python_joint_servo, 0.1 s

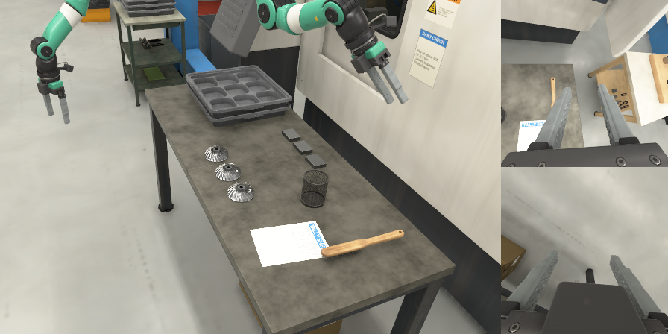R joints 15 35 14 0 -49 -15, 350 -295 870, 1 0 -100, 0 -100 0, 80. L joints 68 40 74 157 81 80, 130 769 1191, -16 63 -76, 52 71 47, 40. Torso joints 523. Base. Camera 1083 992 1627, -68 -44 -58, -57 82 4
right.servo_j([0.265, 0.617, 0.250, 0.000, -0.855, -0.265])
right.gripper.move(0.080)
left.servo_j([1.183, 0.703, 1.294, 2.735, 1.410, 1.401])
left.gripper.move(0.040)
torso.move(0.523)
base.move(0.000, 0.000, 0.000)

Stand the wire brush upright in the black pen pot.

left.servo_j([1.183, 0.701, 1.289, 2.735, 1.403, 1.404])
torso.move(0.495)
